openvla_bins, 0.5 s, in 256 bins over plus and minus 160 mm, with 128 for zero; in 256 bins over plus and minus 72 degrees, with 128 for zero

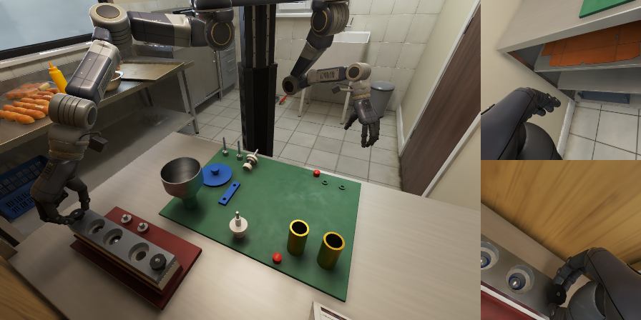R -391 125 516, 5 78 62, -48 57 -67, 23, tips 14 28 124, 23 66 125, 6 66 125, -10 40 58, -21 40 53. L 459 -98 863, 3 72 69, -26 -66 70, 96, tips 15 12 123, 21 -106 124, 4 -106 125, -13 -107 122, -28 -104 102. Base. Camera 1321, -6 -78 -63

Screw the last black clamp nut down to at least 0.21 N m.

128 129 127 133 195 182 19 129 130 128 128 128 128 128 127 128 128 129 127 128 129 127 128 128 128 128 128 128 255 128 128 128 128 128 128 128 128 128 128 128 128 128 128 128 128 128 128
